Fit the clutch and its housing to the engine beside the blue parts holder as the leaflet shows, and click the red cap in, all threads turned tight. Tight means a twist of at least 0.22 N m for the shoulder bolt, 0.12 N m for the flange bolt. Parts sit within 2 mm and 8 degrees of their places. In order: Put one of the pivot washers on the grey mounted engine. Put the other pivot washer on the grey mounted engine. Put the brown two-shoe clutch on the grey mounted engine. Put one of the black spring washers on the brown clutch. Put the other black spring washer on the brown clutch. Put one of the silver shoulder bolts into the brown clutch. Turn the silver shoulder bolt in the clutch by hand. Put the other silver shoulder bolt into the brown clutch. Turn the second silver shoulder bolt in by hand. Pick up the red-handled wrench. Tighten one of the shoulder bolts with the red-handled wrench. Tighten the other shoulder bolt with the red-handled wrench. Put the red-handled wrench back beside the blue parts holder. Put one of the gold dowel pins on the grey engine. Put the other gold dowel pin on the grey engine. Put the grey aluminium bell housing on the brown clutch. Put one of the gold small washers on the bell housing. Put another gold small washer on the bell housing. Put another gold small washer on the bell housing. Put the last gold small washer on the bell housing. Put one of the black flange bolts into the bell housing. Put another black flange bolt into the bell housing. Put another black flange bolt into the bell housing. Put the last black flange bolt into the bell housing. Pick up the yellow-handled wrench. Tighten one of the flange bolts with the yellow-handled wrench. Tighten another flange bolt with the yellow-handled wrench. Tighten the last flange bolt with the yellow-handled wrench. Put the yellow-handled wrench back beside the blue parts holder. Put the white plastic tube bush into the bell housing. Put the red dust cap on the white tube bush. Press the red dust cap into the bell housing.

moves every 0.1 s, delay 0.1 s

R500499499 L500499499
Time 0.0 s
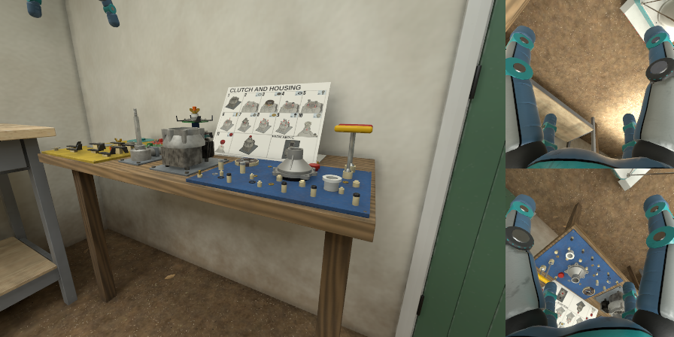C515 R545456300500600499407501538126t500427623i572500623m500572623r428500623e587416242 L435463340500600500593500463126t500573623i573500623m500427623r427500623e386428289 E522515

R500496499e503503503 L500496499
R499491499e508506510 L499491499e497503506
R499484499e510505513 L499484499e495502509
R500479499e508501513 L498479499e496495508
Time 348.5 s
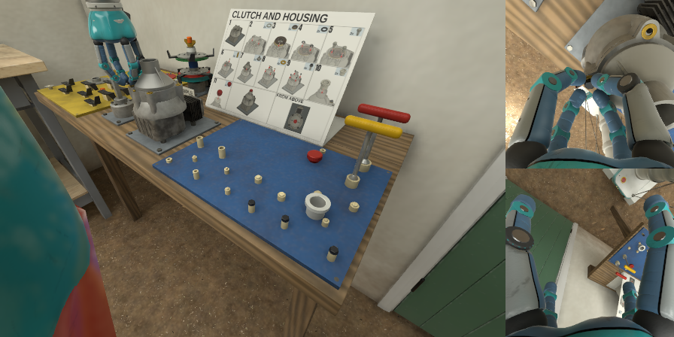C537 R600452233500600499432500573126t500427623i572500623m500572623r428500623e606425166 L431540378500600500561500579014t500512622i515500624m500485624r486500622e396451325 E547537

hold
Lt500506502r501500500
Lt500506503
L501497500t500511502i503500499m500497499r497500500
L501493500t500512502r496500500
L501489500t500511502i502500500m500498500
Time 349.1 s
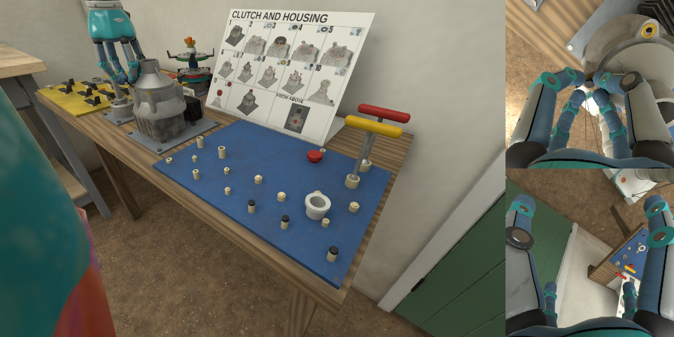C537 R600452233500600499432500573126t500427623i572500623m500572623r428500623e606425166 L431540378500600500561500579020t500516623i516500623m500483623r486500623e396450325 E547537

L500485499t500507501
L501477498t500499500
L502468496t500494499
L507464491
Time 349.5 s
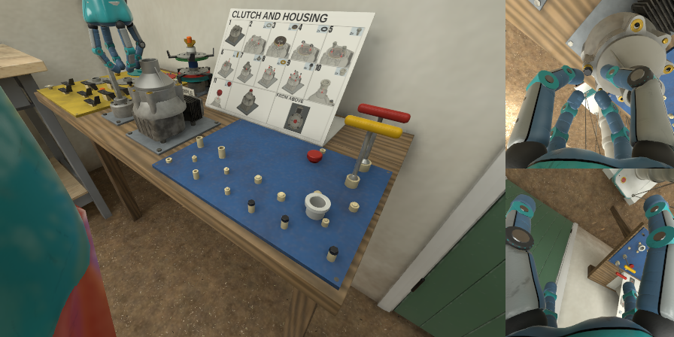C537 R600452233500600499432501573126t500427623i572500623m500572623r428500623e606425166 L431532377500600500561500579028t500523624i518500623m500482624r483500623e394449323 E547537

L514466485t500496499
L522475478
L529488471
L532500468
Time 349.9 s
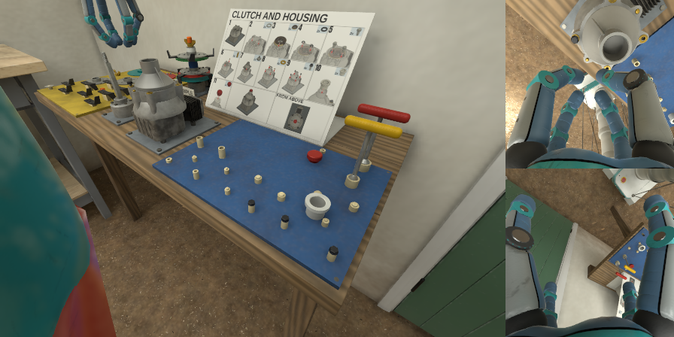C537 R600452233500600499432501573126t500427623i572500623m500572623r428500623e606425166 L439520370500600500561500579023t500518623i517500623m500482624r483500623e392445318 E547537

L530508470
L526512475
L521512480
L520512480
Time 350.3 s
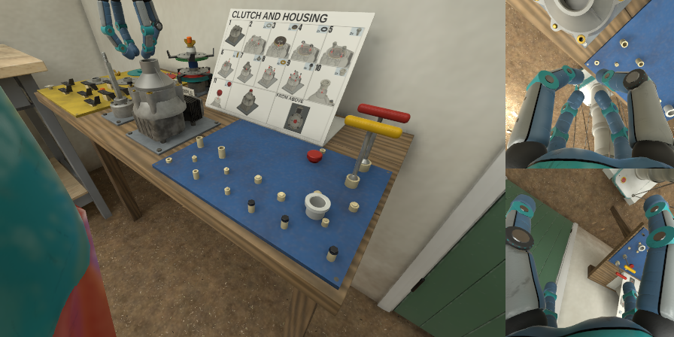C537 R600452233500600499432501573126t500427623i572500623m500572623r428500623e606425166 L451524358500600500561500579023t500518623i517500623m500482624r483500623e393446320 E547537

L523515476
L529520471
L536525465
L539526462500500499500
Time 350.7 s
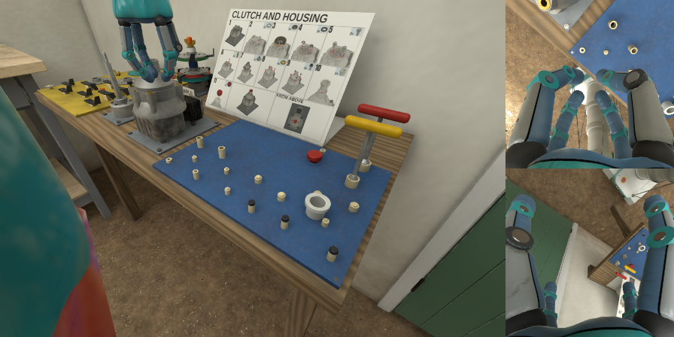C537 R600452233500600499432500573126t500427623i572500623m500572623r428500623e606425166 L462531347499600500561501579023t500518623i517500623m500482624r483500623e397449326 E547537

L538525463e529522528
L532521468e531520525
L525516475
L520513479
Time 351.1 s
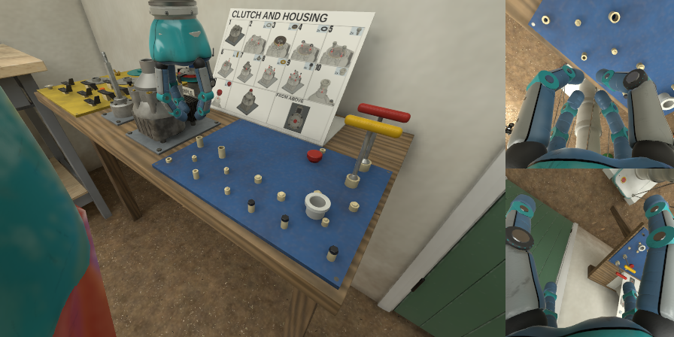C537 R600451233500600499432500573126t500427623i572500623m500572623r428500623e606425166 L477541332500600500562500579023t500518623i517500623m500482624r483500623e409458337 E547537

L518513480
L522515477
L529519471
L533521467
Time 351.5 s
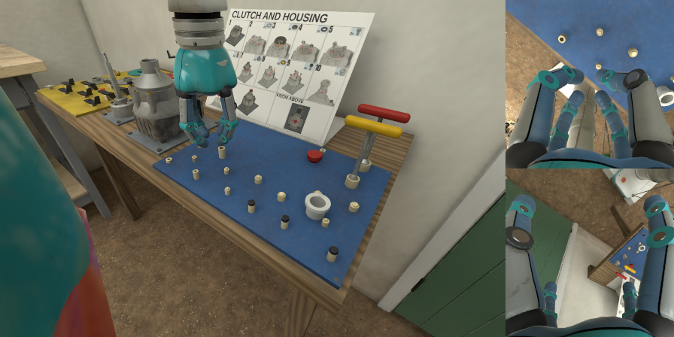C537 R600452233500600499432501573126t500427623i572500623m500572623r428500623e606425166 L487548323500600500561500579023t500518623i517500623m500482624r483500623e420467344 E547537

L531521469500500499500
L524516475e537525504
L516510483e526514502
L509505491
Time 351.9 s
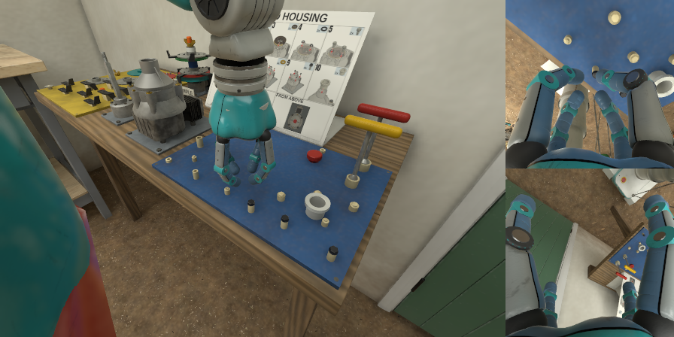C537 R600452233500600499432500573126t500427623i572500623m500572623r428500623e606425166 L498557311500600500562500579023t500518623i517500623m500482624r483500623e438480348 E547537

L504502495
L501500497
hold
L500499499
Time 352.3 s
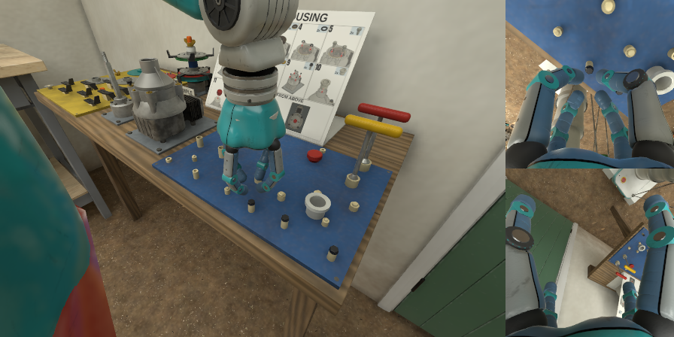C537 R600451233500600499432500573126t500427623i572500623m500572623r428500623e606425166 L500558309500600500562500579023t500518623i517500623m500482624r483500623e443482348 E547537

L500499500
hold
L499502500
L499508499
L500514499
L500519499
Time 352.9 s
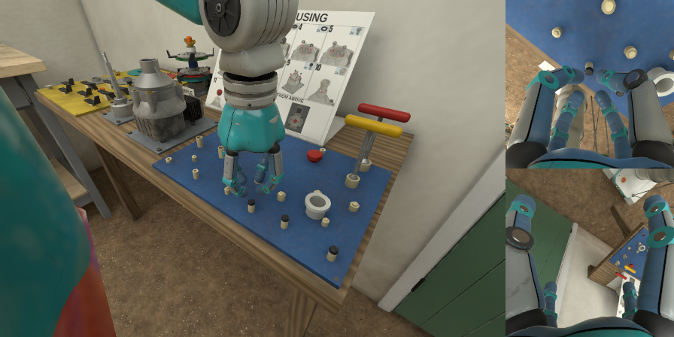C537 R600451233500600499432500573126t500427623i572500623m500572623r428500623e606425166 L500560309500600500562500579023t500518623i517500623m500482624r483500623e443483348 E547537

L499519499
L499513499
L499506500
hold
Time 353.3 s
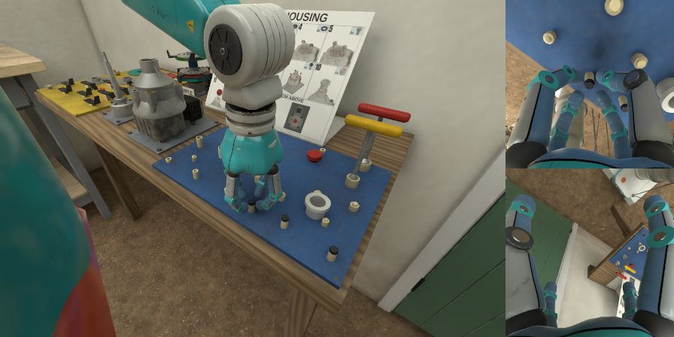C537 R600451233500600499432500573126t500427623i572500623m500572623r428500623e606425166 L500567309500600500562500579023t500518623i517500623m500482624r483500623e444488347 E547537

hold
L500499499
hold
Lt500495500i495500500m500506500r504500501
hold
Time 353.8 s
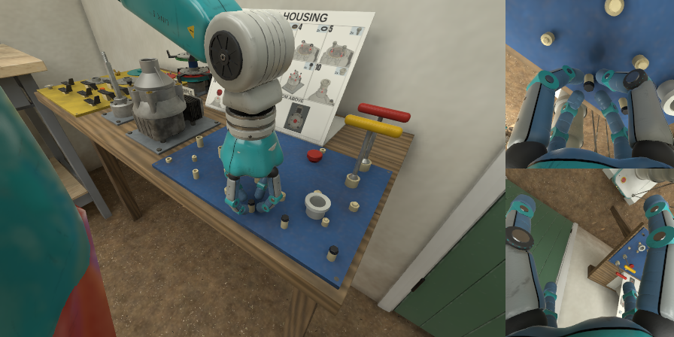C537 R600451233500600499432500573126t500427623i572500623m500572623r428500623e606425166 L501568309500600500562500579023t500518623i517500623m500482624r483500623e444489347 E547537

Lt500495500i495500500m500506499r505500500
Lt500495500i494500500m500507499r506500500
Lt500495500i494500500m500506500r506500500
Lt500495500i496500500m500503500r506500500
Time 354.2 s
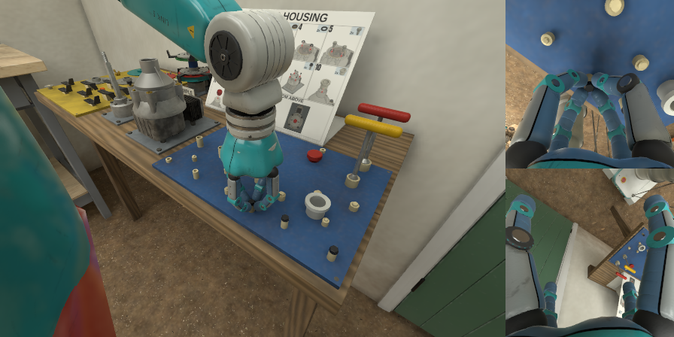C537 R600451233500600499432500573126t500427623i572500623m500572623r428500623e606425166 L501568309500600500562500579009t500511623i512500624m500489624r488500624e444489347 E547537

Lt500498499i496500498m500503498r504500498
Lt500495497i490500495m500509495r508500495
Lt500494496i489500493m500511494r510500494
Lt500496497i492500495m500507496r507500496
Lt500497498i493500496m500506497
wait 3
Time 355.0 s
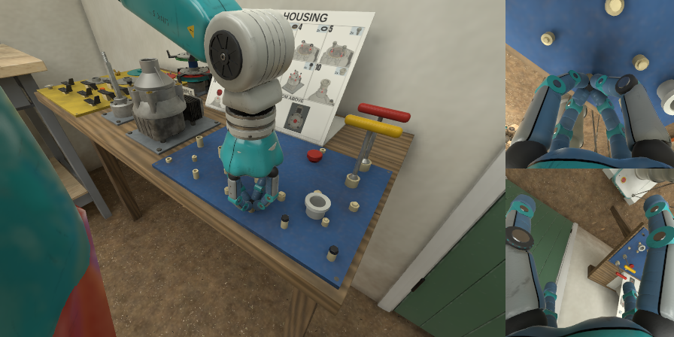C537 R600451233500600499432500573126t500427623i572500623m500572623r428500623e606425166 L501568309500600500562500579007t500510623i511500624m500490623r490500623e444489347 E547537

L499496500
L499492500
L500490500
L499489500500501500500
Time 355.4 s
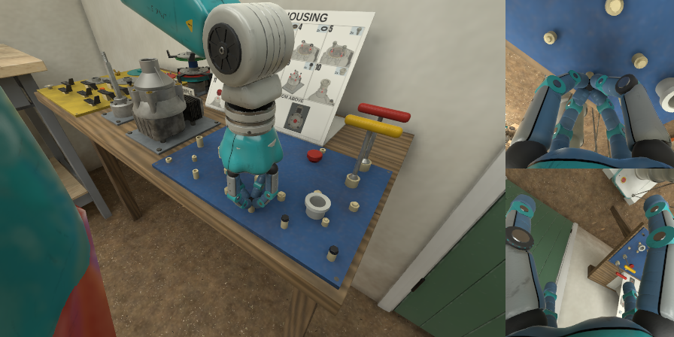C537 R600451233500600499432500573126t500427623i572500623m500572623r428500623e606425166 L500566309500600500562500579007t500510623i511500624m500490623r490500623e443488347 E547537

L496487506500503500500
L491485513500507500500
L483480523500512500500
L477476531500516500500
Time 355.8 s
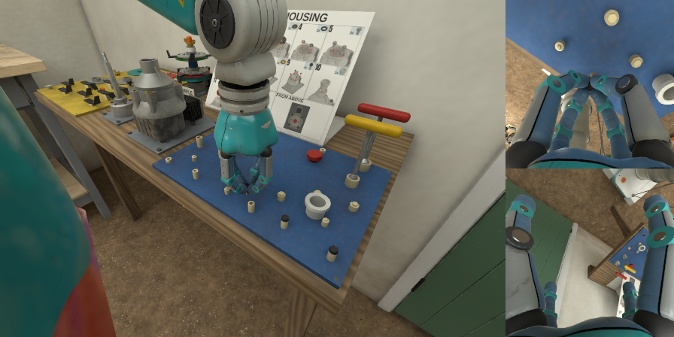C537 R600451233500600499432500573126t500427623i572500623m500572623r428500623e606425166 L498561313500600500567500574007t500510623i511500624m500490623r490500623e440483348 E547537

L474473536500518501500
L474473537500519501500e464465490
L478477532500516500500e469470489
L482482525500513500500
